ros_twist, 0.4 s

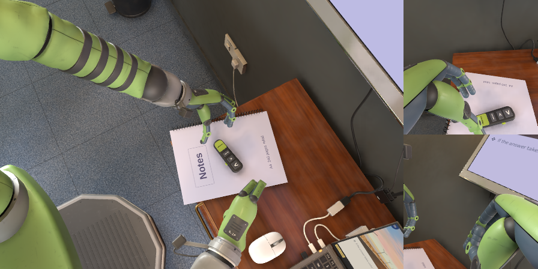R 634 -99 213, 62 34 -71, 62 34 71, 0, tips 22 48 91, 15 41 143, 6 33 81. L 647 84 112, 1 -48 -88, -98 -17 8, 69, tips 15 1 145, 23 -82 144, 6 -84 144. Camera 485 -152 944, 14 28 -95, 88 -47 -1

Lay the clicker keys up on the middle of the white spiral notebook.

right_twist: {linear: {x: 0.000, y: 0.002, z: 0.000}, angular: {x: 0.00, y: 0.00, z: 0.00}}
right_gripper: {position: 0.000}
right_thumb: {thumb_x: 0.000, thumb_y: 0.000, thumb_z: 0.000}
right_index: {index_x: 0.000, index_y: 0.000, index_z: 0.000}
right_middle: {middle_x: 0.000, middle_y: 0.000, middle_z: 0.000}
left_twist: {linear: {x: -0.007, y: 0.056, z: 0.050}, angular: {x: -0.22, y: -0.03, z: -0.02}}
left_gripper: {position: 0.069}
left_thumb: {thumb_x: 0.000, thumb_y: 0.000, thumb_z: 0.000}
left_index: {index_x: 0.000, index_y: 0.000, index_z: 0.000}
left_middle: {middle_x: 0.000, middle_y: 0.000, middle_z: 0.000}
